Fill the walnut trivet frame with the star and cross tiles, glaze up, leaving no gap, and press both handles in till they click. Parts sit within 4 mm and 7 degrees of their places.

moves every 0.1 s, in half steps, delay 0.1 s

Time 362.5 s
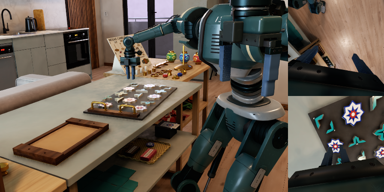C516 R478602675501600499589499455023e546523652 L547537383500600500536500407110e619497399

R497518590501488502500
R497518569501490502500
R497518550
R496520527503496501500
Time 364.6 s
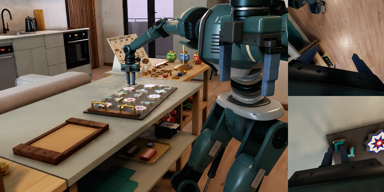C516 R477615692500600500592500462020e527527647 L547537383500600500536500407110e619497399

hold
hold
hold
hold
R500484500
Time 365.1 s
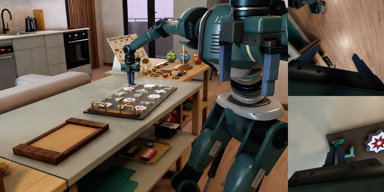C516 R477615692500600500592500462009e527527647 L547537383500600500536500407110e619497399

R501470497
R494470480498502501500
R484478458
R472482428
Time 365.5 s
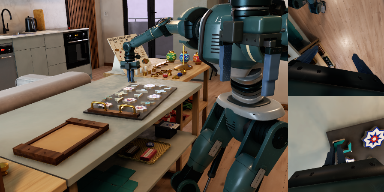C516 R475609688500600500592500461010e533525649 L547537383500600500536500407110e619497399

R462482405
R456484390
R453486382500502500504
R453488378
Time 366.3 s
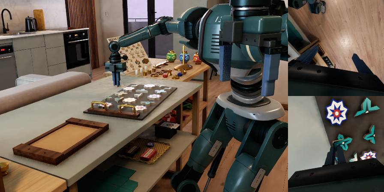C516 R456603638500600501592500461009e528525648 L547537383500600500536500407110e619497399

R453490378
R451490379
R453490378
R451490379498502501500e423498452
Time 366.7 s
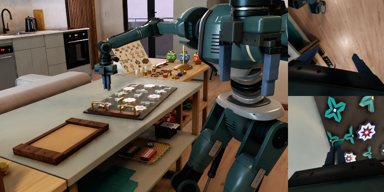C516 R447601611500600501592500460009e513526640 L547537383500600500536500407110e619497399

R452492380
R452492380
R455494377
R453494378
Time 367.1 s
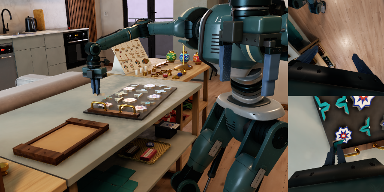C516 R437599585500600500591500459009e497526626 L547537383500600500536500407110e619497399

R451494379500502500500
R453498378
R453502378e445506390
R453506382e457504387
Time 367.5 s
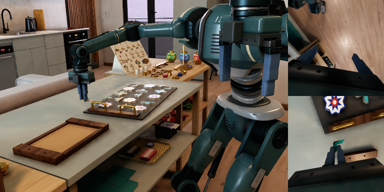C516 R427599558501600501591499458009e484528604 L547537383500600500536500407110e619497399

R455508388
R463516400498502501500
R468520416
R475524440
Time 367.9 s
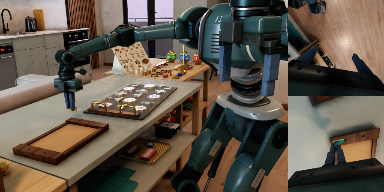C516 R419602536501600500590499457009e478532579 L547537383500600500536500407110e619497399

R482528462501500502500
R491528482
R497524495
hold
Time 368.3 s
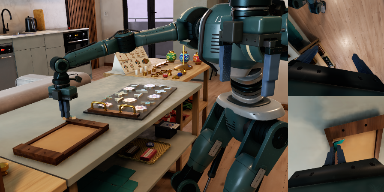C516 R417608531501600500590499457009e479536568 L547537383500600500536500407110e619497399

R500504500
hold
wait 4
R498502501
R496506498502504499500
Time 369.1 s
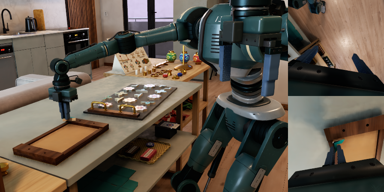C516 R416608531501600500590500457009e479536568 L547537383500600500536500407110e619497399

R497508495
R498510497
R498512501500502500500
R500512500
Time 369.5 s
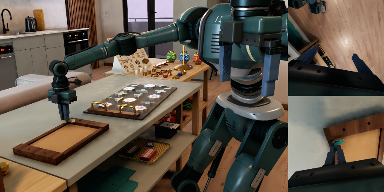C516 R416610530501600501589499455009e480538564 L547537383500600500536500407110e619497399

R500512500
R500512500
R500512500
R500510500
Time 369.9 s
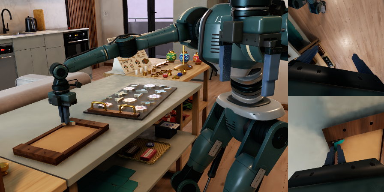C516 R416613530501600501589499455009e481540562 L547537383500600500536500407110e619497399

R498508501
R499506503
R499506503
R499508503
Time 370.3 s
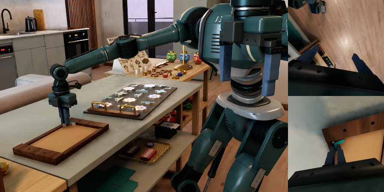C516 R416614530501600501589499455009e481540561 L547537383500600500536500407110e619497399

R498500501
hold
hold
R501500502
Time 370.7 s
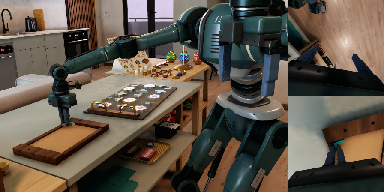C516 R416614530501600501589499455009e481540561 L547537383500600500536500407110e619497399

hold
hold
R500488500
R500480500
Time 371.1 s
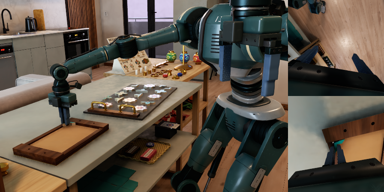C516 R416613530501600501589499455009e481539562 L547537383500600500536500407110e619497399

R500484500
R500494500
hold
hold
hold
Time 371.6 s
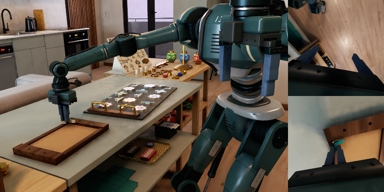C516 R416611531501600501589499455009e480538564 L547537383500600500536500407110e619497399

R500500500
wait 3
R501502497
R502504496
R502508499
R501510502
R500510500
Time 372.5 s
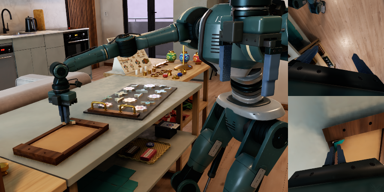C516 R416612530501600501589499455009e480539563 L547537383500600500536500407110e619497399

R498510501
R499508503
R499506503
R498506501
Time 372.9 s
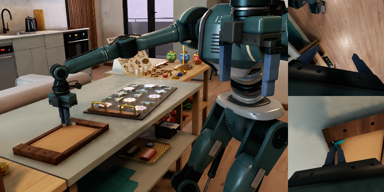C516 R416614530501600501589499455009e481540562 L547537383500600500536500407110e619497399

hold
hold
R500490500
R501478502
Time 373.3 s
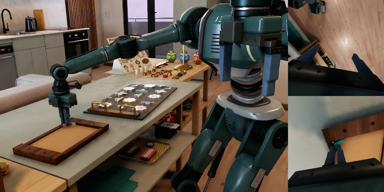C516 R416613530501600501589499455009e481540562 L547537383500600500536500407110e619497399

R499480503
hold
hold
hold
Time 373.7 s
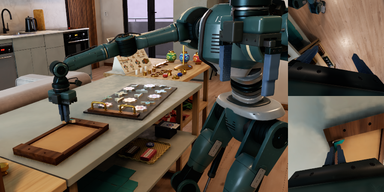C516 R416611531501600501589499455009e480538564 L547537383500600500536500407110e619497399

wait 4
R501502497502498499500
R501504497
R501508497
R500510500
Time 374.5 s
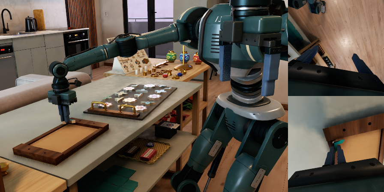C516 R416611530502600502590499455009e481539562 L547537383500600500536500407110e619497399

R500510500
R499510503
R499508503
R499506503
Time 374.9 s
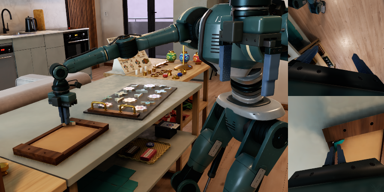C516 R416613530502600502590499456009e481540561 L547537383500600500536500407110e619497399

R500504500
R500504500
hold
hold
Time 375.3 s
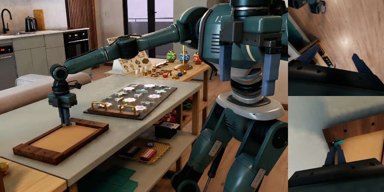C516 R416614531502600502590499455009e481541560 L547537383500600500536500407110e619497399

R500504500500500500510
R500504500500500500508
hold
hold
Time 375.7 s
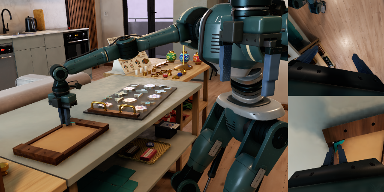C516 R416614531502600502589499455017e481541559 L547537383500600500536500407110e619497399

hold
hold
R500486500
R502470503500504500516
R510464522501514502500
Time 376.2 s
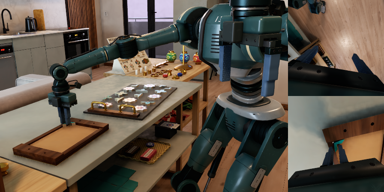C516 R416611531502600502589499454017e480539563 L547537383500600500536500407110e619497399

R523466542498524501500
R537470567498534501500e495466628
R546474585500544500500e513466633
R555478598500550500500e525472632
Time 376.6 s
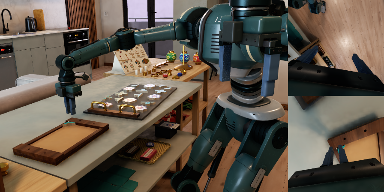C516 R423605544501600502575501434023e480532589 L547537383500600500536500407110e619497399

R559482605498552501500e538478631
R563488610499552498500e549482621
R561488611499552498500
R561492611500554500500
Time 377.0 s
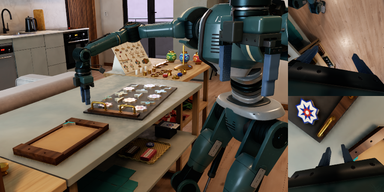C516 R436601567500600501545501411033e490528616 L547537383500600500536500407110e619497399

R561496611500554500500
R561500611499554498500
R560504609500552500500
R560508606500550500500
